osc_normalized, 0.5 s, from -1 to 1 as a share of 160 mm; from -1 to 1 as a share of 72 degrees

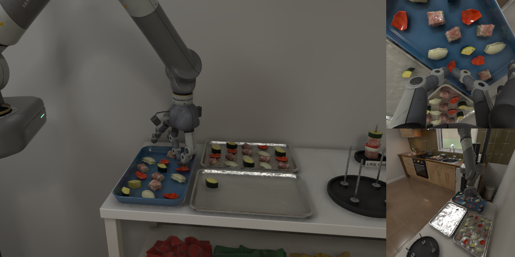R 556 78 62, -3 5 -100, -42 91 6, 3, tips 0 -15 176, 30 124 157, 0 11 178, -30 124 157. Base. Camera 455 -827 491, 14 93 -35, 99 -15 -1

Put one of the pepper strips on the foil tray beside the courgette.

[0.012, 0.018, -0.114, 0.020, 0.000, -0.120, 0.59, 0.000, -0.097, -0.003, 0.000, 0.000, 0.000, 0.000, 0.108, -0.002, 0.000, 0.000, 0.000, 0.000, 0.000, 0.000]
